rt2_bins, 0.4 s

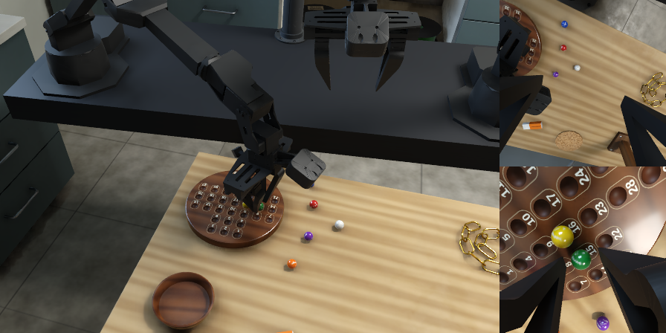R 379 6 31, 3 6 -100, -91 42 0, 29. L 332 134 265, 2 6 -100, -4 100 6, 66. Camera 937 80 644, -72 -12 -68, -17 99 0

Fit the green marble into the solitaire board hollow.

0 128 128 126 128 128 128 174 128 128 128 128 128 128 0
